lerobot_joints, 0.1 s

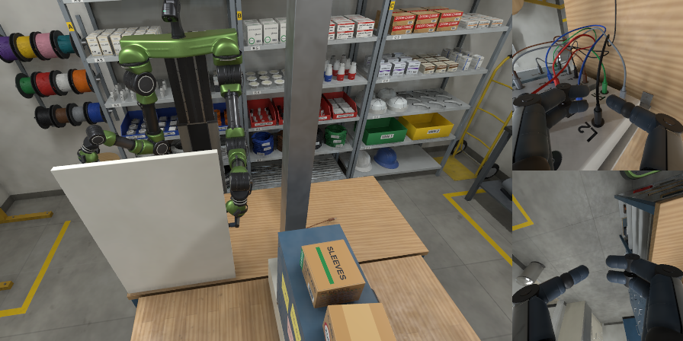R joints 50 -4 137 -22 -96 -136, 303 -520 222, 22 -4 -98, 17 99 0, 22, tips 0 -20 129, 12 19 130, -12 19 131. L joints -2 38 70 5 -100 -88, 706 98 195, 9 -70 -71, 9 71 -70, 21, tips 0 20 129, 12 -18 131, -12 -19 131. Torso joints 749. Base. Camera 1505 178 1113, -78 9 -63, 14 99 -3
{"right_j1.pos": 50.2, "right_j2.pos": -4.1, "right_j3.pos": 137.4, "right_j4.pos": -22.5, "right_j5.pos": -96.3, "right_j6.pos": -135.7, "right_grip.pos": 17, "right_thumb_x.pos": 0.0, "right_thumb_y.pos": -19.9, "right_thumb_z.pos": 129.1, "right_index_x.pos": 11.5, "right_index_y.pos": 18.9, "right_index_z.pos": 130.3, "right_middle_x.pos": -11.5, "right_middle_y.pos": 18.7, "right_middle_z.pos": 130.9, "left_j1.pos": -1.5, "left_j2.pos": 37.6, "left_j3.pos": 69.9, "left_j4.pos": 4.5, "left_j5.pos": -100.0, "left_j6.pos": -87.7, "left_grip.pos": 17, "left_thumb_x.pos": 0.0, "left_thumb_y.pos": 19.8, "left_thumb_z.pos": 129.3, "left_index_x.pos": 11.5, "left_index_y.pos": -18.5, "left_index_z.pos": 130.7, "left_middle_x.pos": -11.5, "left_middle_y.pos": -18.9, "left_middle_z.pos": 130.9, "t1.pos": 748.5, "forward.pos": 0.0, "left.pos": 0.0, "turn_left.pos": 0.0}

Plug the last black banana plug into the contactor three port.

{"right_j1.pos": 50.2, "right_j2.pos": -4.2, "right_j3.pos": 137.4, "right_j4.pos": -22.4, "right_j5.pos": -96.3, "right_j6.pos": -135.7, "right_grip.pos": 17, "right_thumb_x.pos": 0.0, "right_thumb_y.pos": -19.9, "right_thumb_z.pos": 129.7, "right_index_x.pos": 11.5, "right_index_y.pos": 18.9, "right_index_z.pos": 130.8, "right_middle_x.pos": -11.5, "right_middle_y.pos": 19.4, "right_middle_z.pos": 130.7, "left_j1.pos": -0.9, "left_j2.pos": 29.8, "left_j3.pos": 84.0, "left_j4.pos": 5.4, "left_j5.pos": -106.3, "left_j6.pos": -85.5, "left_grip.pos": 17, "left_thumb_x.pos": 0.0, "left_thumb_y.pos": 20.4, "left_thumb_z.pos": 129.4, "left_index_x.pos": 11.5, "left_index_y.pos": -18.7, "left_index_z.pos": 131.0, "left_middle_x.pos": -11.5, "left_middle_y.pos": -19.4, "left_middle_z.pos": 130.7, "t1.pos": 748.5, "forward.pos": 0.0, "left.pos": -0.1, "turn_left.pos": 0.0}
